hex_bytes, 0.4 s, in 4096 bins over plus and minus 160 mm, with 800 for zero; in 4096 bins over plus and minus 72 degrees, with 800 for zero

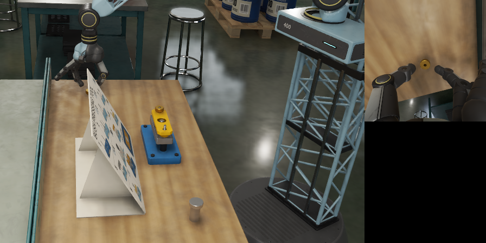R -296 878 1826, 0 100 0, -98 0 21, 47, tips 0 -36 176, 30 124 157, 0 34 178, -30 124 157. Camera 928, 4 49 87, 100 -9 0

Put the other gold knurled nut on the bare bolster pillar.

7F87FF849800800800B24800800800800800800800800800800800800
